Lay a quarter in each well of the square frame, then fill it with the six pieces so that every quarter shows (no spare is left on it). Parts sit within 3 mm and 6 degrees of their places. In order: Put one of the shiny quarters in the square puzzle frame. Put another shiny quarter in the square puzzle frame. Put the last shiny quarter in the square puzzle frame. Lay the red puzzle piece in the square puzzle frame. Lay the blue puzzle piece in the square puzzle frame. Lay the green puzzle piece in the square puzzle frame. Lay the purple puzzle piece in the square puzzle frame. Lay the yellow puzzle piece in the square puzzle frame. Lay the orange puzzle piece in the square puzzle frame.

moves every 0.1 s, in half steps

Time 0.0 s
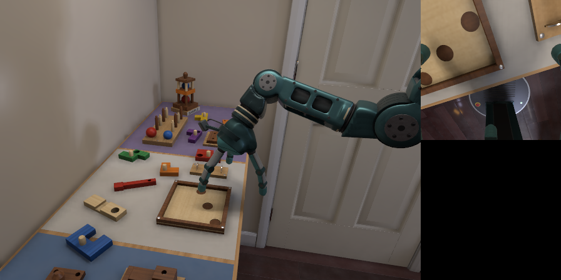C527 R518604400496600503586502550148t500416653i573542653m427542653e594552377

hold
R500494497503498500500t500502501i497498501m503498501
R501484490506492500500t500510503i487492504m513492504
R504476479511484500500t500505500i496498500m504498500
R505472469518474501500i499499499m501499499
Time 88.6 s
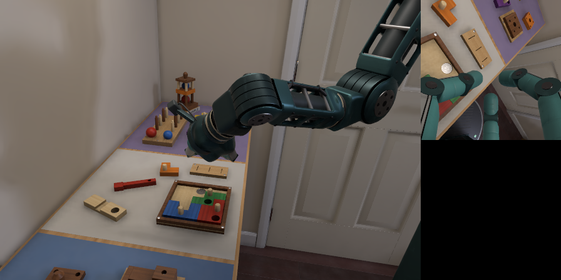C527 R505578394504562578590464524024t500480652i517510652m482511652e577543384

hold
hold
R499502516500496500500t500499500i501501500
R498508534500494500500
R497514555500490500500
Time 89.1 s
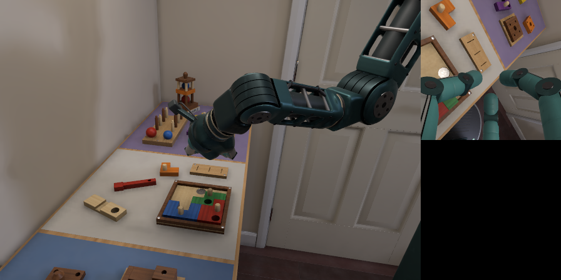C527 R504579399501562578589464527026t500479652i518510652m482511652e578544386

R496518571499488499500
R494522585499484499500
R493524595499482499500
R492526599499482499500
R492526599500482500500
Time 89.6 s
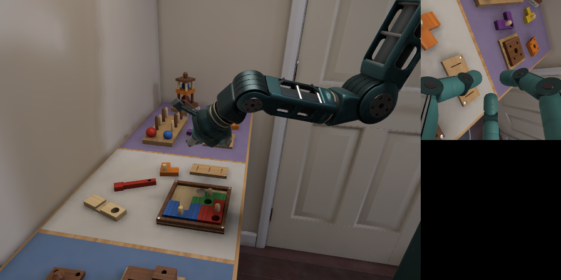C527 R502585421492563577584463539026t500479652i518511652m482511652e586548396

R493526598500482500500
R493526598499480499500
R495526599499480499500
R493526601500482500500
R492526599500482500500
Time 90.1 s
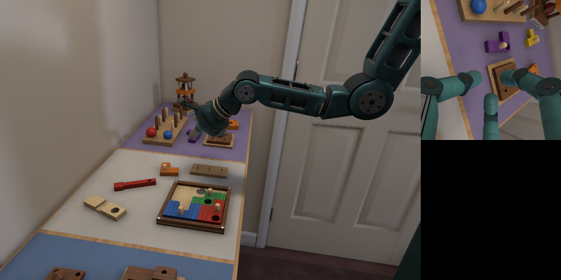C527 R499594451478564574575463555026t500479652i518511652m482511652e590549404

R492524596500482497500
R493524587500482497500
R495522575500484500500
R496518554500488500500
R497514535
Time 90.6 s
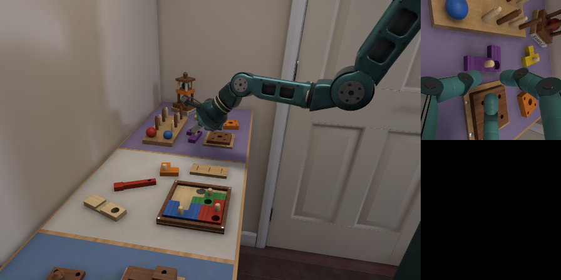C527 R497600471469565570567462564026t500479652i518511652m482511652e585547412

R498506517500496500500
hold
hold
hold
R495506514501502499500
R487514532
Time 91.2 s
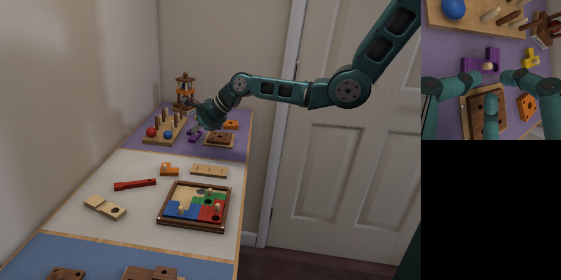C527 R496601473469564570566462565026t500479652i518511652m482511652e583546414

R481520543
R482524546
R487526534
R492524520
R496522510
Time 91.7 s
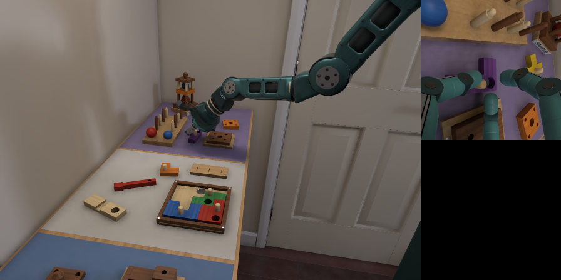C527 R492607483470564570566461564026t500479652i518511652m482511652e574541422

R497522506
R500516503
R499508501
hold
hold
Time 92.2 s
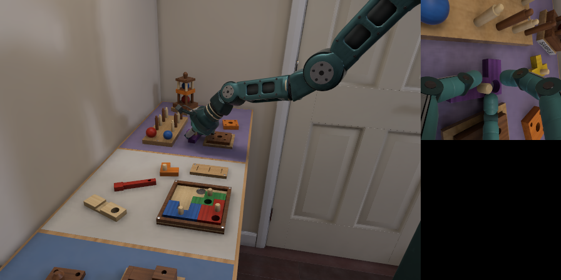C527 R491610484469564570566462564026t500479652i518511652m482510652e572539424

Rt500502500i498499500m501499500
Rt500504500i496498500m503498500
hold
Rt500504500i496497500m504498500
Rt500504500i496497500m504498500
Rt500504500i496498500
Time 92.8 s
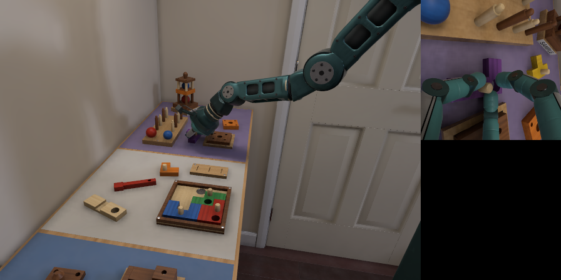C527 R491611484469564570566462564014t500485652i513507653m486508652e572539424

Rt500500499i499499500m501500500
Rt500503498i496498497m505497497
Rt500506497i492496495m509495495
Rt500508496i491495494m510494494
Rt500507497m509495495
